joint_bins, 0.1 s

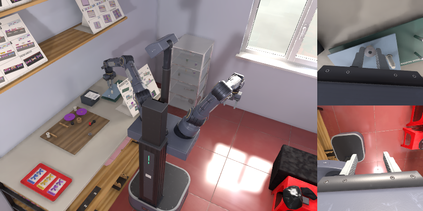R joints -16 -11 -29 112 -26 75 -6, 297 -365 306, 0 0 -100, -1 -100 0, 62. L joints 47 51 -31 53 17 62 1, 336 714 74, 0 0 -100, 94 -33 0, 27. Torso joints 535. Base. Camera -1192 -511 1441, 69 33 -64, 46 -89 4

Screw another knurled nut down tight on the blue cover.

128 128 128 128 128 128 128 144 128 129 128 128 128 127 128 37 128 128 128 128
